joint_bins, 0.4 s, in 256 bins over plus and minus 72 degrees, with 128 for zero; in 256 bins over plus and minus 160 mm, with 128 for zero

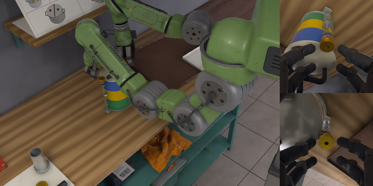R joints -13 29 65 13 123 143 -160, 601 -84 190, -7 -3 -100, 44 -90 -1, 33, tips 18 -24 146, 18 25 147, -18 25 147, -18 -25 146. L joints -8 26 36 63 138 147 -14, 629 53 202, 16 -30 -94, 87 49 0, 35, tips 18 26 147, 18 -26 146, -18 -26 146, -18 26 146. Torso joints 742. Base. Camera -103 784 997, 45 -59 -67, -83 -56 -6

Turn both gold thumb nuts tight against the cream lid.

128 128 128 128 128 128 128 76 128 127 128 128 128 128 128 128 128 128 128 128 128 128 126 129 130 126 129 73 128 128 128 128 128 128 128 128 128 128 128 128 128 128 128 128
